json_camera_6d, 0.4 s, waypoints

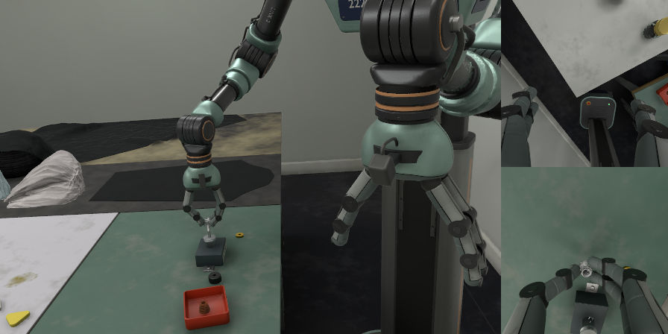R -111 132 1191, 8 94 33, 99 -12 11, 9, tips 0 -14 145, 12 13 146, -12 13 147. L 166 89 514, 8 94 33, -80 -13 58, 126, tips 0 75 145, 12 -74 147, -12 -74 147. Camera 557, -8 -94 -33
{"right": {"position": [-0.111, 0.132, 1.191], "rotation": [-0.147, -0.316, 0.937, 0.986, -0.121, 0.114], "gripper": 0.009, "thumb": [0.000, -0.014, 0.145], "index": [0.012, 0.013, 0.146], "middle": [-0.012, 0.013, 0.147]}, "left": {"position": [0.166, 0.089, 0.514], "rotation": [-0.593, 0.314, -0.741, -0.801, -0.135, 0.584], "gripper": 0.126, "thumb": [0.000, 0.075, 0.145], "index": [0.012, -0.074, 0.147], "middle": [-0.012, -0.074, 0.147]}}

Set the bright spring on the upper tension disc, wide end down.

{"right": {"position": [-0.104, 0.106, 1.097], "rotation": [-0.147, -0.316, 0.937, 0.986, -0.122, 0.113], "gripper": 0.000, "thumb": [0.000, -0.006, 0.142], "index": [0.012, 0.008, 0.144], "middle": [-0.012, 0.006, 0.144]}, "left": {"position": [0.166, 0.089, 0.513], "rotation": [-0.594, 0.315, -0.741, -0.800, -0.136, 0.584], "gripper": 0.126, "thumb": [0.000, 0.075, 0.145], "index": [0.012, -0.074, 0.147], "middle": [-0.012, -0.074, 0.147]}}
